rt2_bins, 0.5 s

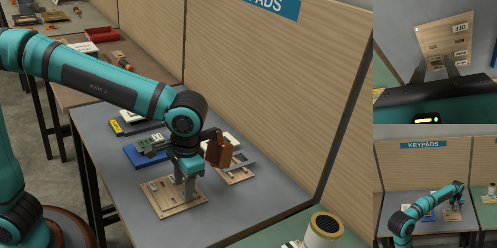R 357 -478 53, 0 0 -100, 29 96 0, 45. Camera -109 -909 670, 61 57 -55, 70 -71 4

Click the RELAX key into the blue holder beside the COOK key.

0 127 129 120 128 128 128 151
